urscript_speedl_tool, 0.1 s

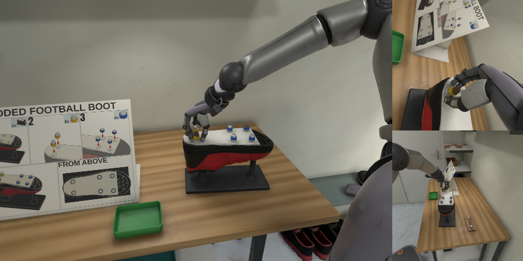R 1 327 588, 1 100 -1, -84 1 54, 22, tips 13 22 105, 20 56 105, 5 57 106, -8 34 55. Base. Camera 510, 0 47 89, 100 0 0

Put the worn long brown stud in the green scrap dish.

speedl(in_tool([0.006, 0.006, 0.000, 0.04, 0.05, 1.91]), a=5)
rq_move(185)
set_thumb([0.000, 0.000, 0.000])
set_index([0.000, 0.000, 0.000])
set_middle([0.000, 0.000, 0.000])
set_ring([0.000, 0.000, 0.000])
set_base([0.000, 0.000, 0.00])
